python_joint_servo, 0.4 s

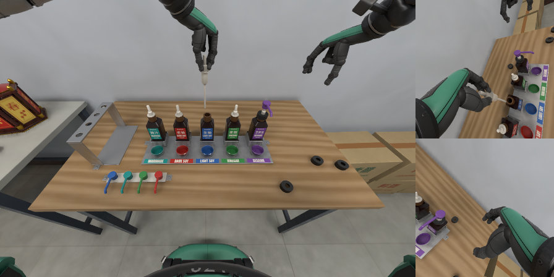R joints 121 66 -99 86 94 -68 10, 580 -354 330, 0 1 -100, 98 20 0, 72, tips 15 3 124, 24 90 126, 6 90 126, -10 40 66, -21 39 59. L joints 118 27 -93 78 101 -65 10, 577 7 360, 1 2 -100, -73 69 1, 9, tips 15 -33 125, 24 -55 126, 6 -57 125, -10 -42 59, -21 -40 54. Torso joints 265. Base. Head 0 41. Camera 128 -1 518, 68 0 -74, 0 -100 0
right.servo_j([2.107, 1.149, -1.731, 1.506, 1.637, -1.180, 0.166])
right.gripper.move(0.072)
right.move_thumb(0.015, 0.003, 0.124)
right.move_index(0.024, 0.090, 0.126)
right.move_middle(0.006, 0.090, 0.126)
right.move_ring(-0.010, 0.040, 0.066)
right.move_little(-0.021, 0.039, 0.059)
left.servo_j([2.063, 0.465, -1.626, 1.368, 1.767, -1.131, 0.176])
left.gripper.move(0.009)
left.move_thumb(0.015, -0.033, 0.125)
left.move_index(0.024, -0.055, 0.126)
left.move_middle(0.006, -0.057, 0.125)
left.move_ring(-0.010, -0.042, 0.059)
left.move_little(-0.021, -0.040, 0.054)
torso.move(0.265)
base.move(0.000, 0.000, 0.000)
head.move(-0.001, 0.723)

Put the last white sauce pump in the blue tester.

right.move_thumb(0.015, 0.004, 0.124)
right.move_index(0.024, 0.091, 0.126)
right.move_middle(0.006, 0.091, 0.126)
left.servo_j([2.037, 0.468, -1.625, 1.387, 1.756, -1.103, 0.176])
left.gripper.move(0.000)
left.move_thumb(0.016, -0.039, 0.123)
left.move_index(0.024, -0.051, 0.125)
left.move_middle(0.006, -0.055, 0.124)
left.move_little(-0.021, -0.040, 0.053)
